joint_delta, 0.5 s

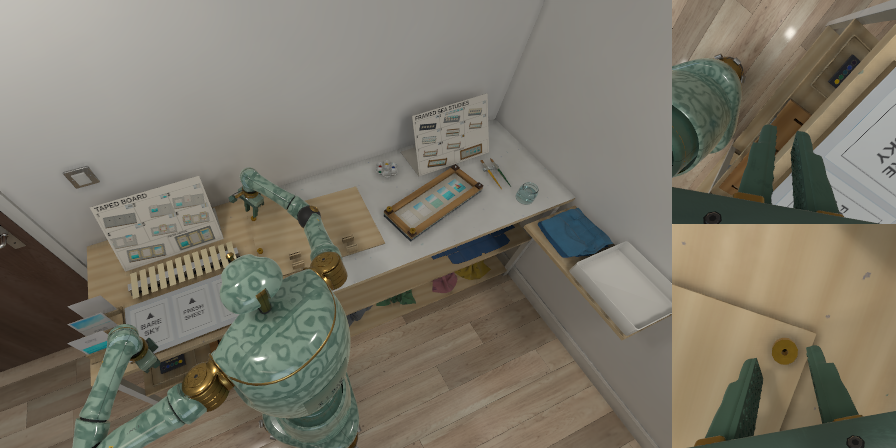R joints 77 33 -43 63 106 -125 146, 643 -306 73, 7 16 -98, 99 9 9, 36. L joints 78 81 -53 139 143 -127 13, 343 328 146, 0 1 -100, 100 2 0, 14. Torso joints 248. Base. Camera -324 153 1382, 40 -41 -82, -73 -68 -1

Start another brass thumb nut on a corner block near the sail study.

R546437438431479439577500 L498501500499497503496500 B500500500
